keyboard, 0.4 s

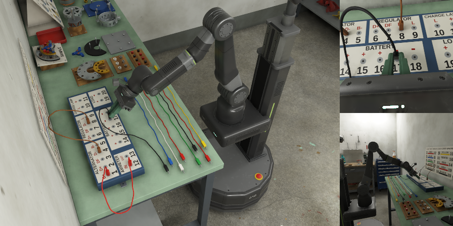R -268 1072 978, -66 69 -29, -41 0 91, 11. Base. Camera 1146, -1 74 67, 100 1 0

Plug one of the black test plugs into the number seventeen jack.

> a2 f12 s1 x11
